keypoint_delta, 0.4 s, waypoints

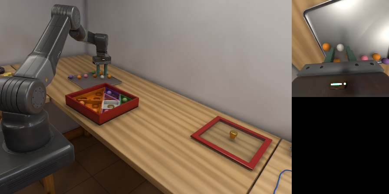R -248 500 1319, 0 100 0, -82 0 -57, 37. Base. Camera 538, 4 44 90, 100 -9 0

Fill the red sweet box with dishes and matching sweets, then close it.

R500513500 B500500500
